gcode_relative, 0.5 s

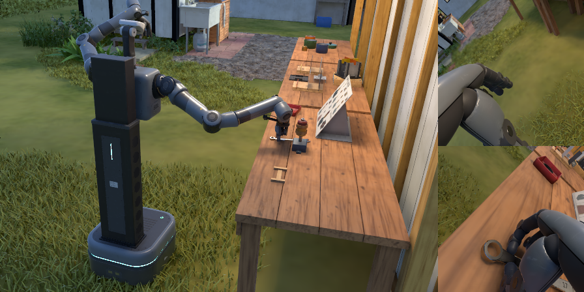R 227 -769 849, -1 -1 -100, 100 9 -1, 4, tips 17 30 107, 25 58 109, 6 44 65, -13 41 58. L 578 184 1253, 0 0 -100, -100 -1 0, 96, tips 17 13 122, 29 -106 123, 6 -107 125, -18 -107 121. Base. Camera -1837 -1078 1719, 87 27 -41, 31 -95 4

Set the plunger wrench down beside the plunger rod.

T1 G91 G1 X5.4 Y30.2 Z0.4 A0.1 B-0.1 C0.2 S0.0
